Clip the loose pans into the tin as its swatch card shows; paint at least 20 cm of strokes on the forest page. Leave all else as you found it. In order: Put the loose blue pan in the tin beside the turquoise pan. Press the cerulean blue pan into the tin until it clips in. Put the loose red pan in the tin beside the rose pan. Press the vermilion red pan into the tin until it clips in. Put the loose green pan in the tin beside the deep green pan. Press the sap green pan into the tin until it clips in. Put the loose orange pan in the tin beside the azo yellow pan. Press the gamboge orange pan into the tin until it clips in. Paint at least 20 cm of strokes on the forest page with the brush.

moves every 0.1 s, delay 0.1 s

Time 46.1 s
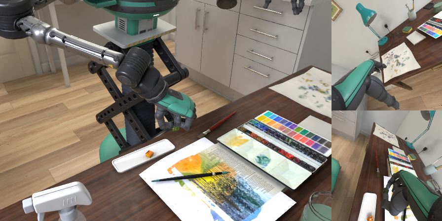C533 R511608399497600509599502516005t518532607i518560608m507545566r490541559l478541554e416545420 L605567525499600501427499569096t515512623i521394624m504394625r487393622l472396602e570572605

R543496500503520501500
R543498501503520502500
R543498500503520502500
R543499500503520502500
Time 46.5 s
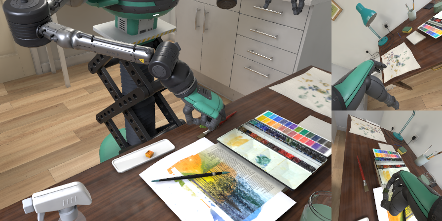C533 R529607399497599514599505489005t518532607i518560608m507545566r490541559l478541554e428549417 L605567525499600501427499569096t515512623i521394624m504394625r487393622l472396602e570572605

R542500500503520502500
R542502501503519502500
R542502501503519502500
R542504501503520502500
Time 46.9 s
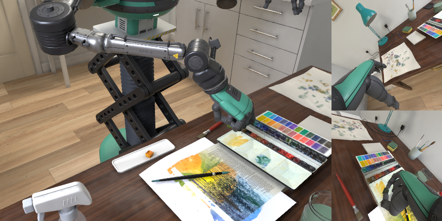C533 R546607400499598520592509463005t518532607i518560608m507545566r490541559l478541554e444552415 L605567525499600501427499569096t515512623i521394624m504394625r487393622l472396602e570572605

R542505500502520502500e542502502
R542505500502520502500
R542505500503520502500
R541508501503518502500
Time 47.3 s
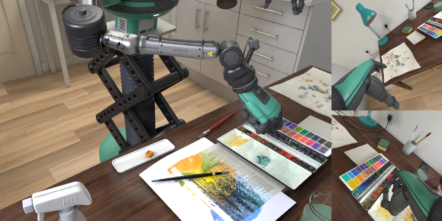C533 R564609400502597524578514439005t518532607i518560608m507545566r490541559l478541554e462553417 L605567525499600501427499569096t515512623i521394624m504394625r487393622l472396602e570572605

R538512501502516501500
R531515501501510501500
R522514501
R512509500
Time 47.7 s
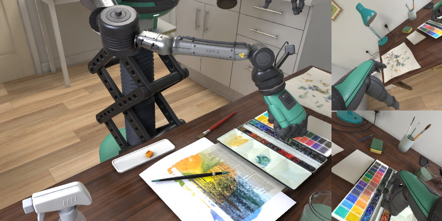C533 R578614400505596527566518427005t518532607i518560608m507545566r490541559l478541554e478555424 L605567525499600501427499569096t515512623i521394624m504394625r487393622l472396602e570572605

R504504500
hold
hold
hold
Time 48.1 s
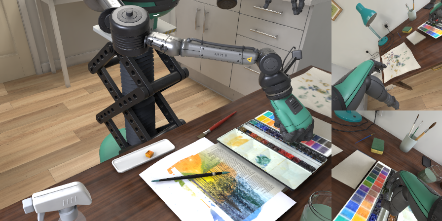C533 R580615400505596527566517427005t518532607i518560608m507545566r490541559l478541554e479555424 L605567525499600501427499569096t515512623i521394624m504394625r487393622l472396602e570572605

hold
hold
R501502500
R501504500499500499500
R501505500
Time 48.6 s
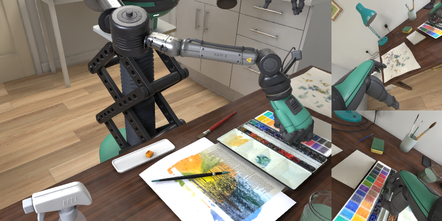C533 R581616400505596527566517427005t518532607i518560608m507545566r490541559l478541554e479556425 L605567525499600501427499569096t515512623i521394624m504394625r487393622l472396602e570572605

R500505500
R501505500
R500504500
R500503500
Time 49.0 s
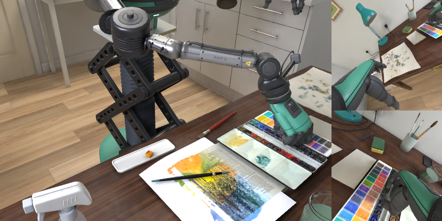C533 R581618400506596526566516427005t518532607i518560608m507545566r490541559l478541554e479557425 L605567525499600501427499569096t515512623i521394624m504394625r487393622l472396602e570572605

hold
R499501499
R499501498
R499501498499500500500t500503497i500496499r499501500
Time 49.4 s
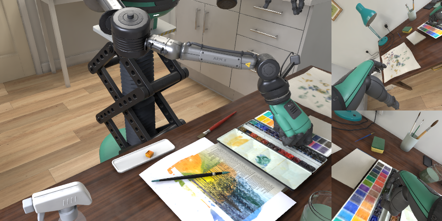C533 R581619400506596526566516427005t518532607i518560608m507545566r490541559l478541554e479557425 L605567525499600501427499569096t515512623i521394624m504394625r487393622l472396602e570572605

R500500499496501501500
R499500500490501502500
R500500502486501503500
R500501503484501503500
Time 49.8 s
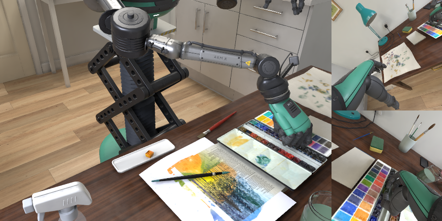C533 R581619399504599515565509424005t518533606i518560609m507545566r490542559l478541554e479557425 L605567525499600501427499569096t515512623i521394624m504394625r487393622l472396602e570572605

R501501503485501503500e504496501
R500500502490500502500
hold
R500500499499500500500
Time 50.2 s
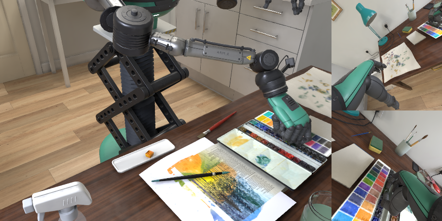C533 R581619400501600500564500423005t518533606i518560609m507545566r490542559l478541554e480555425 L605567525499600501427499569096t515512623i521394624m504394625r487393622l472396602e570572605

Rt500501499
hold
Ri501496498
Rt500501499i500499499
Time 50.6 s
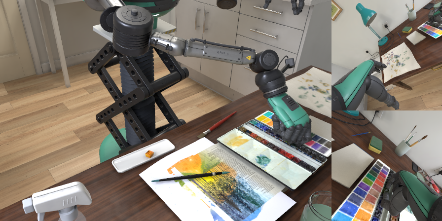C533 R581620399501600500564499423005t518532606i518560609m507545566r490542559l478541554e480556425 L605567525499600501427499569096t515512623i521394624m504394625r487393622l472396602e570572605

Rt500500499i500501500
Rt500499500i500502500
Rt500497500i500503500
Rt499496501i499505500m500500501r500500501l500500501
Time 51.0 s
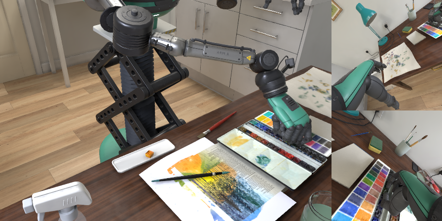C533 R581620399501600500564499423006t518532606i518561609m507545566r490542559l478541554e480556425 L605567525499600501427499569096t515512623i521394624m504394625r487393622l472396602e570572605

Ri499504499m500499504r500499503l500500502
Rt500499500i500502499m500499505r500498503
Rm500499505r500498503l500500502
Rm500500504r500500502
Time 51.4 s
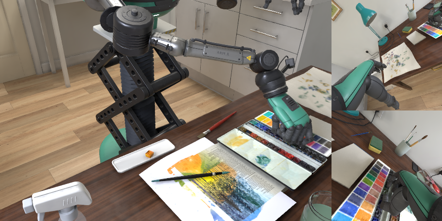C533 R581620399501600500564499423011t517528607i517566608m507543571r490540562l478541556e480556425 L605567525499600501427499569096t515512623i521394624m504394625r487393622l472396602e570572605

R499499501501500501500r500501503l500500502
R498496502504500503500r500500502
R497493504507500506500r500500502
R494493508510500508500l501499501
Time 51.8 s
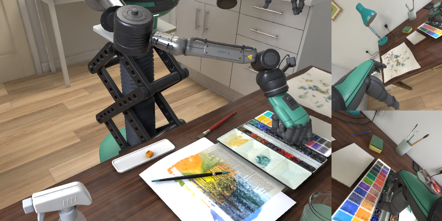C533 R580619400498600503564504423011t518528606i518566608m507544574r490540565l478541558e481555425 L605567525499600501427499569096t515512623i521394624m504394625r487393622l472396602e570572605

R492496510510500508500l501498502
R493501507507500506500
R496504504504500504500
R498504502
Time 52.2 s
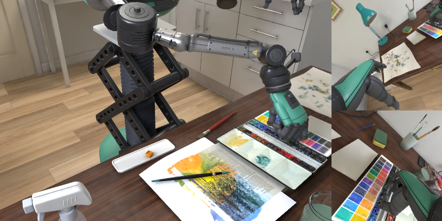C533 R577618404488598515563519425011t518528606i518566608m507544574r490540566l479539560e483554426 L605567525499600501427499569096t515512623i521394624m504394625r487393622l472396602e570572605

R499503501
R500502501
R500502500
R500503500
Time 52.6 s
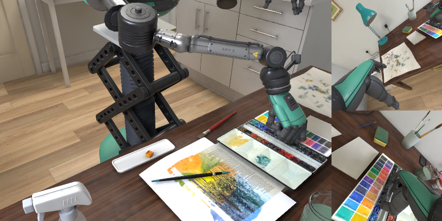C533 R577619404488598516563520425011t518528606i518565608m507544574r490540566l479539560e483554427 L605567525499600501427499569096t515512623i521394624m504394625r487393622l472396602e570572605

R499503500
hold
Ri500500501
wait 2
R494488500500506500500t500499500i499502501
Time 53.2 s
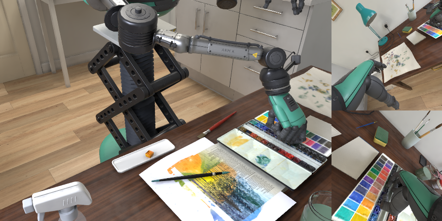C533 R577620404488598515563519425011t518528606i518565607m507544574r490540566l479539560e483555427 L605567525499600501427499569096t515512623i521394624m504394625r487393622l472396602e570572605

R486476499498512500500t500498500
R476470497497516500500i499502500e479486484
R465475497497518501500
R456484495497519501500i500500499
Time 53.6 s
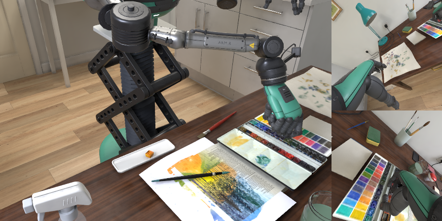C533 R570611403491599515549517415014t518527606i517567608m507544574r490540566l479539560e475551421 L605567525499600501427499569096t515512623i521394624m504394625r487393622l472396602e570572605

R451491495497520500500
R448495494497520500500
R447496495497520501500
R447498495497519501500
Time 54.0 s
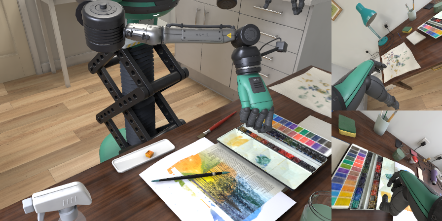C533 R553608401495599512528513405014t518527606i517567607m507544574r490540566l479539560e463550417 L605567525499600501427499569096t515512623i521394624m504394625r487393622l472396602e570572605

R448499495497519501500e464496495
R448501495497520501500e465496497
R448504495497520501500e466497499
R448507495497520500500e466500501
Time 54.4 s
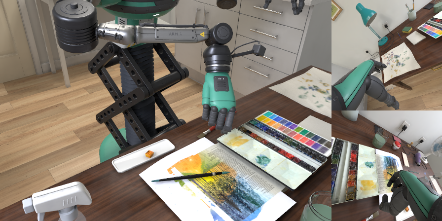C533 R530608399498600509497508400014t518527606i517567607m507544574r490540566l479539560e445549415 L605567525499600501427499569096t515512623i521394624m504394625r487393622l472396602e570572605

R449508495497520500500e466498502
R449510495497519501500
R449511495497519501500
R449511496497519501500
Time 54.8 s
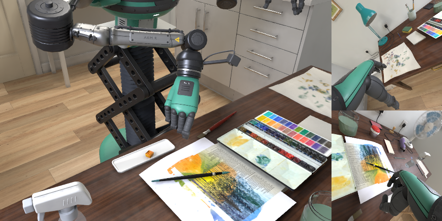C533 R509611397500600504471504404014t518527606i517567607m507544574r490540566l479539560e431549416 L605567525499600501427499569096t515512623i521394624m504394625r487393622l472396602e570572605

R452510496497519500500
R460509496498516500500
R470507497498512501500
R484504499499506501500
